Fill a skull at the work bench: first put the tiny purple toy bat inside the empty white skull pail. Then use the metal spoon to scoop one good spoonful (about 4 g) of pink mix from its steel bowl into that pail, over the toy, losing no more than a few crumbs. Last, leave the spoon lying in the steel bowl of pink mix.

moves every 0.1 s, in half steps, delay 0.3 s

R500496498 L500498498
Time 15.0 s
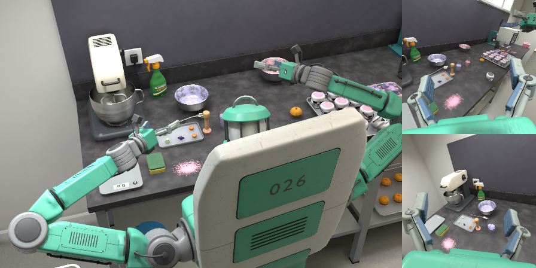C538 R550713623425507565562539568116e667741568 L461734568553507584580465452116e375742461

hold
R497500495498498502500
R493502494493496503500
R489506493487496505500
R483508492482494508500
R478512489475492511500
R474514486471490512500
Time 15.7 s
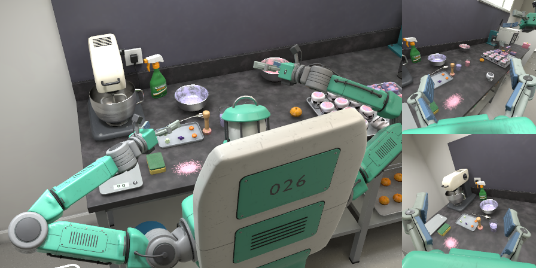C538 R549713623423508564561542567116e666741568 L461734568553507584580465452116e375742461

R473514484466488515500
R469514481459486517500
R466514480453486518500
R462514477448486521500
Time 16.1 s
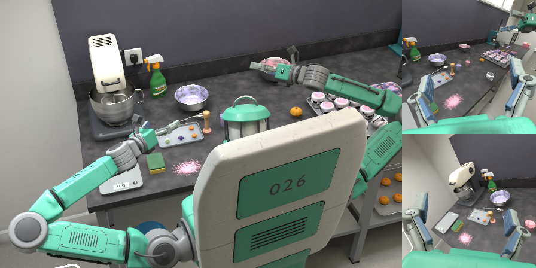C538 R545716621419513557553559561116e665740569 L461734569553507584580465452116e375742461

R461512475444486522500
R461508475439486525500
R458504476433488526500e478484516
R458502478428490527500e478484516
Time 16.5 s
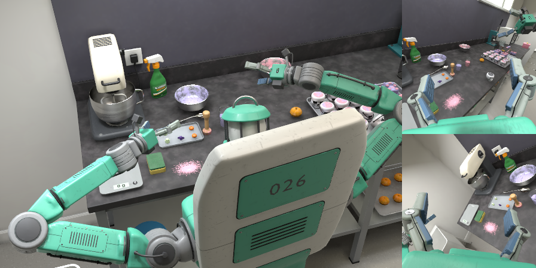C538 R537720617412519543537584540116e662738572 L460734568553507584580465452116e375742461

R458494478424490528500e475486519
R459490483418492529500e474490523
R459486489415494530500e472490523
R460484497411496531500e470492524
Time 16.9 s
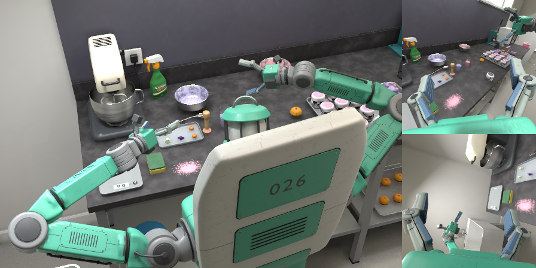C538 R530721613406519528521598503116e658735575 L460734569553507584580465452116e375742461

R460484503407498530500e470494526
R462482514405500530500e468494526
R464482523403502530500e468496526
R466486533401504529500e465498527
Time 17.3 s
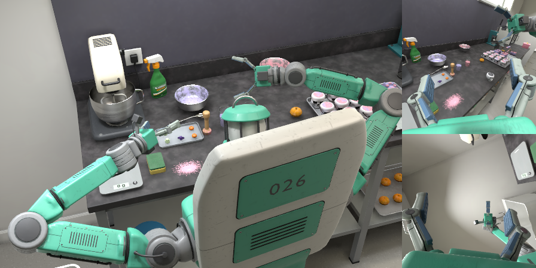C538 R521719611402511514502584446116e653732579 L460734568553507584580465452116e375742461

R467492540397506528500e465500527
R467500548395508528500e463500527
R469508555398512526500
R470520559398514524500
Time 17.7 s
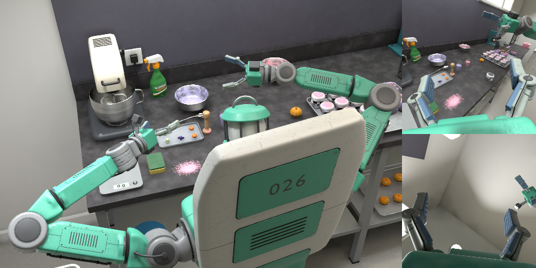C538 R513716616401499512489529405116e646731584 L460734568553507584580465452116e375742461

R472530559397514522500
R475540558397516522500
R477548556400518518500e464506525
R476560552402520517500e461510526
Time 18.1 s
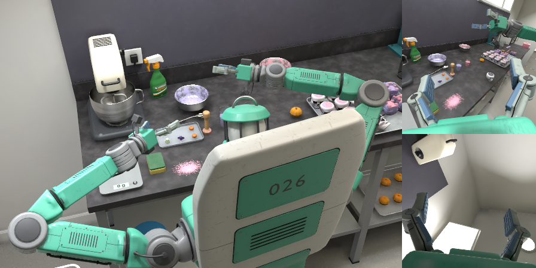C538 R505719629403494524483446418116e639731589 L460734568553507584580465452116e375742461

R477568546404520515500e462508524
R479576538407522514500e460508522
R481576529410522510500e463508520
R483580521412522509500
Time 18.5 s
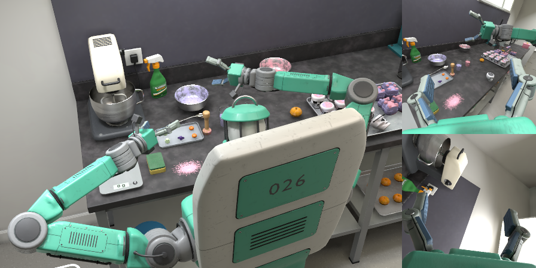C538 R500731641407504537486404477116e631732593 L460734568553507584580465452116e375742461

R483578511418520508500
R485580503421520507500
R485574495425520504500e468512515
R486572489430520503500e470514516 L503496497
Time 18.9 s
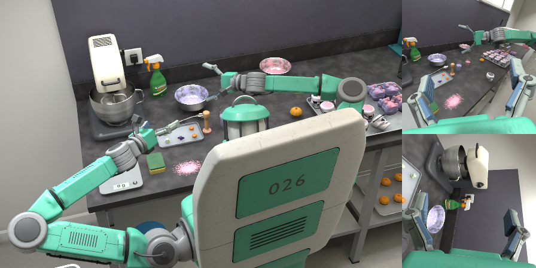C538 R495748647413524542495409542116e624733597 L460734568553507584580465452116e375742461

R489566485436518500500
R490558481441516499500
R491552477447516500500
R493546476453514500500
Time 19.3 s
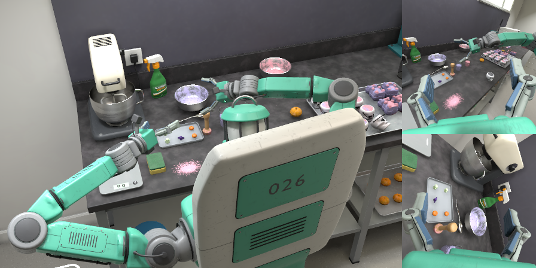C538 R492764647417543537507443582116e618735600 L460734568553507584580464452116e375742461

R493538476457512499500e480506506
R495530478464510498500e480504506
R496524481470508497500e485506505
R498518483476506499500
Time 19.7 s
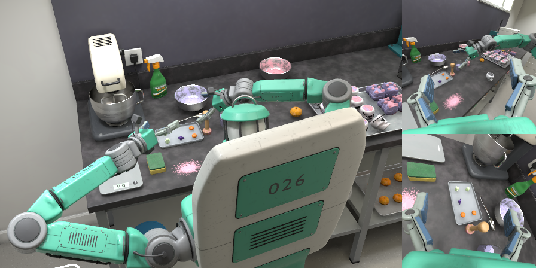C538 R490775642421555527516477596116e614738602 L460734568553507584580464452116e375742461

R499514487482506500500
R500508492490504500500
hold
hold
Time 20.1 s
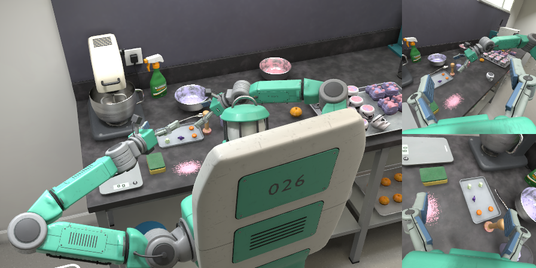C538 R488780639423561520521495598116e611738603 L460734568553507584580464452116e375742461

R504496499500500500500
hold
hold
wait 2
R505494497
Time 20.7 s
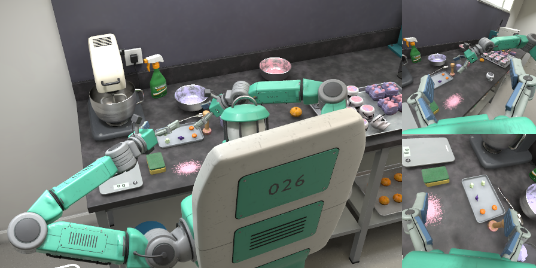C538 R488781638423562518523500597116e611738603 L460734568553507584580464452116e375742461

hold
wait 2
R487516513496500491460
R472534533494500480460
R455556547492500470460
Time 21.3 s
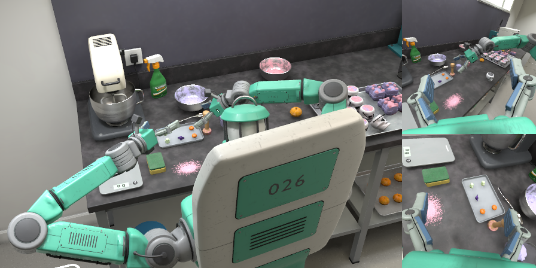C538 R488780638423562518523500597116e611738603 L460734568553507584580464452116e375742461

R451568555493500466500
R449578552493500466500
R457580548495500468460
R470576534495500476460
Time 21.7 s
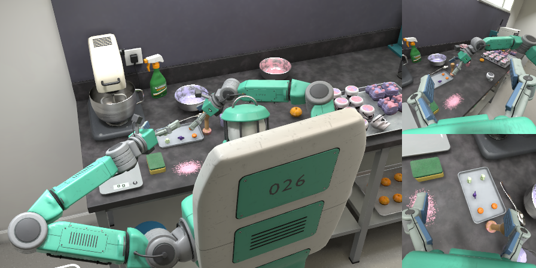C538 R482789646434574515523501597111e599741606 L460734568553507584580465452116e375742461

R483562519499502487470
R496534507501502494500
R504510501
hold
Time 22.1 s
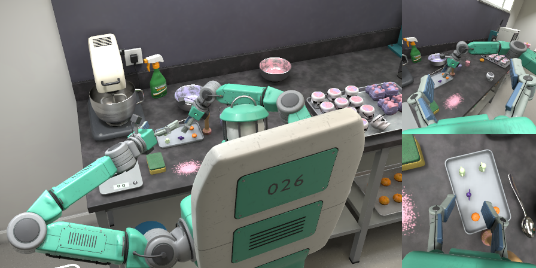C538 R473806655450586510522501598036e576751606 L460734568553507584580464452116e375742461

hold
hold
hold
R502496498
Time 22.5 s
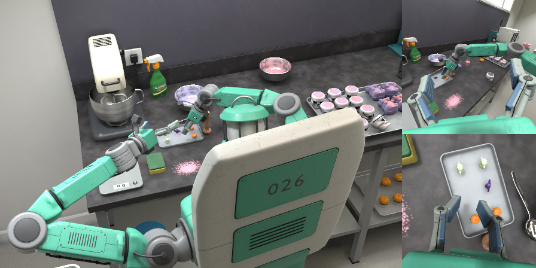C538 R473809655451587511523500597031e573753606 L460734568553507584580465452116e375741461

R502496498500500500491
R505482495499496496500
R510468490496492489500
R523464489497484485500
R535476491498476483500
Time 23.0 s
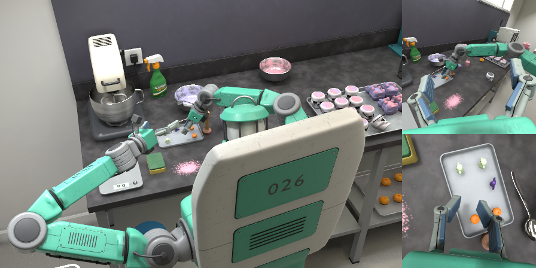C538 R473809655451587511523500597031e573753606 L460734568553507584580464452116e375741461

R540488497499476487500
R537494500500480492500
R525498499499488496500
hold
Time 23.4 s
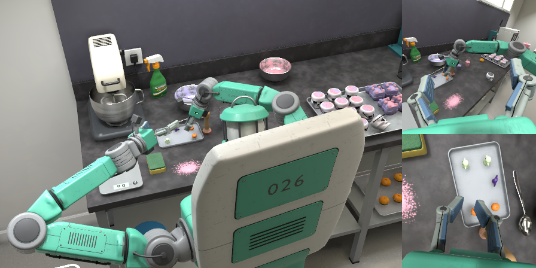C538 R475804654458590506515500599022e571751605 L460734568553507584580464452116e375742461

R503498497
R502496498
hold
B507503500
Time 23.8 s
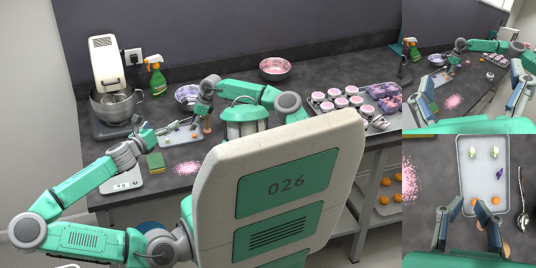C538 R481803654462593501502500600022e572751606 L460734568553507584580465452116e375741461

B520508500
B535513500
B543516500
B543516500
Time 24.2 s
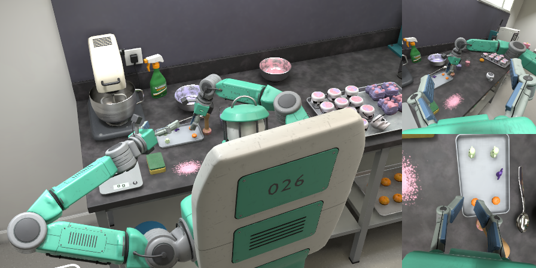C538 R481803654462593501502500600022e572751606 L460734568553507584580465452116e374742461

B534512500
B519506500
hold
R515492495502500502500
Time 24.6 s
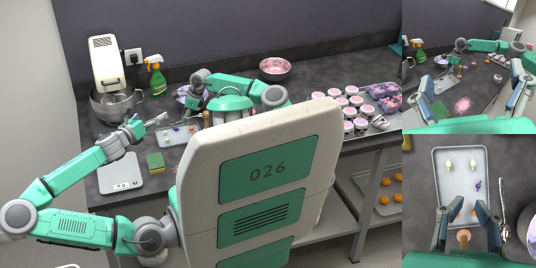C538 R471803666462593500503501600022e560751619 L450734581553507584580464452116e363742474

hold
hold
hold
hold
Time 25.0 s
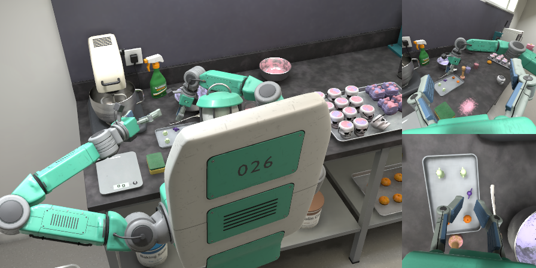C538 R466803671462593501502500600022e558751623 L445734585554507584580465452116e360741478

hold
hold
hold
hold
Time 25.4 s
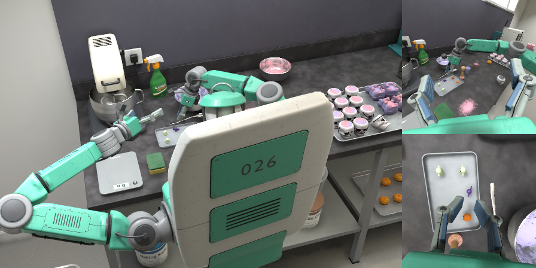C538 R466803671462592501502500600022e558751623 L446734585553507584580464452116e360741478

R504508499500490498500
R502522498499478494500
R500544500500474492500
R500558500502478492500
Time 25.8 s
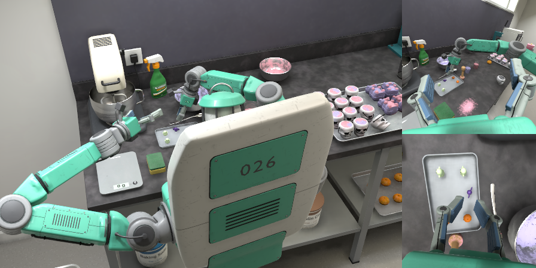C538 R466803671462593501502500600022e558751623 L445734585553507584580464452116e360742478

R500560498501486494500
R500550498
R496532499
R490520498
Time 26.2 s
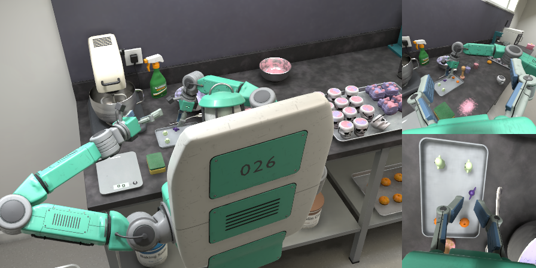C538 R466811671467594495487500599022e552757622 L445734585553507584580464452116e360741478

R484506497
R483500494
R489498495
hold
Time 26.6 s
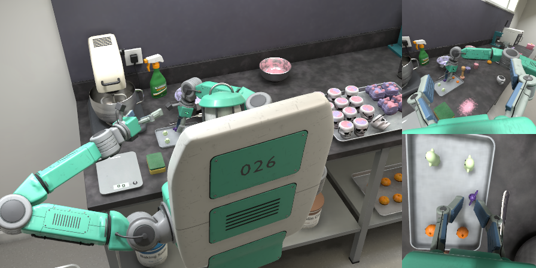C538 R464820671468595495484500599022e549762622 L445734585553507584580465452116e360741478

hold
R504496499500500502486
hold
hold
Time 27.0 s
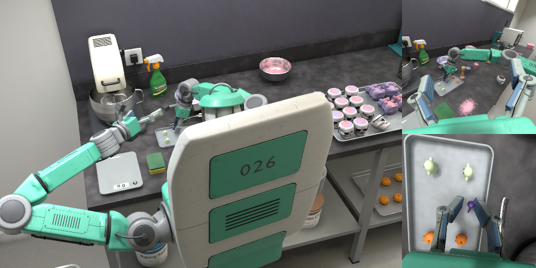C538 R461820671468595495484500599022e545763620 L445734585553507584580464452116e360741478

R505496497
hold
hold
hold
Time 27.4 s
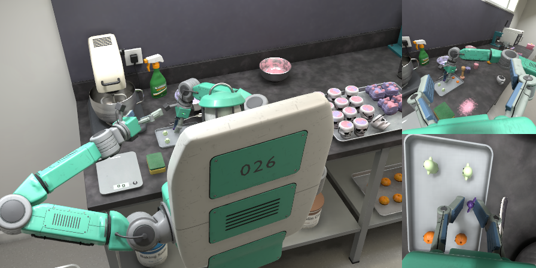C538 R461820671468594494484500599013e546763621 L445734585553507584580464452116e360741478

hold
R507466495
R516432491502502500500
R535406483502504500500
R555402473500504502500
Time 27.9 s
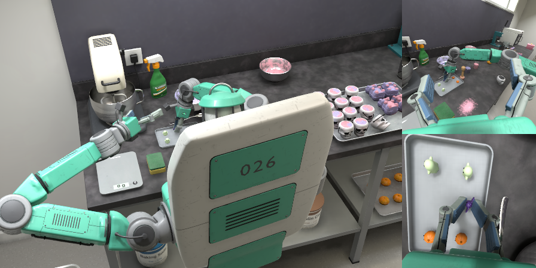C538 R462820671468594494484500599012e546763621 L445734585553507584580464452116e360741478

R573410467498506502500
R584422462498508502500
R594434457497508503500
R600444455497508503500
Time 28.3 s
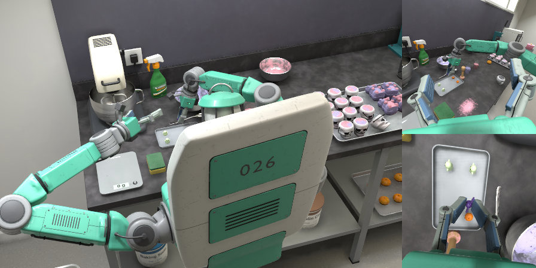C538 R467804668467594497487499599012e556752622 L445734585553507584580464452116e360741478

R605456454497508503500
R605462452498508502500
R607470450500510502500e613478472
R609474451500510502500
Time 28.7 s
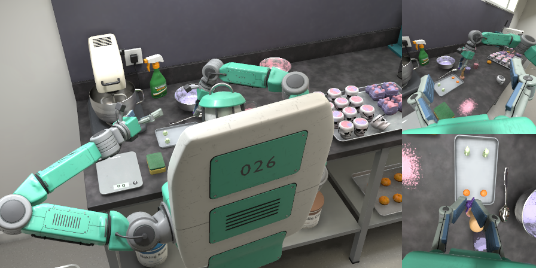C538 R488790659464593498493499600012e581741623 L445734585553507584580465452116e360741478

R609480451497510503500
R611486451497510503500
R611492451498510502500
R612496449500510502500
